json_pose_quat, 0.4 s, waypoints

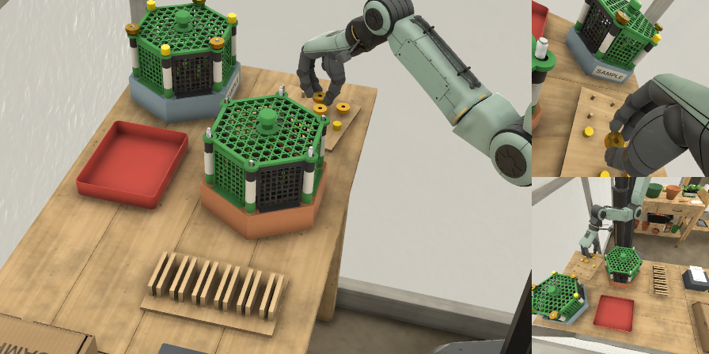R 155 -561 104, 0 0 -100, 14 -99 0, 20, tips 20 35 148, 30 76 150, 8 73 150, -14 51 67. Camera 1018 432 1038, -44 -60 -67, -82 57 3
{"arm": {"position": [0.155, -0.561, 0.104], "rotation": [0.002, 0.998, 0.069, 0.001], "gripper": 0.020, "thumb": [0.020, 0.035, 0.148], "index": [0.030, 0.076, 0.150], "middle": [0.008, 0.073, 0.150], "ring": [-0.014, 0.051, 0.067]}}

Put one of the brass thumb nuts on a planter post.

{"arm": {"position": [0.155, -0.560, 0.205], "gripper": 0.005, "thumb": [0.021, 0.047, 0.145], "index": [0.029, 0.070, 0.148], "middle": [0.008, 0.067, 0.148]}}
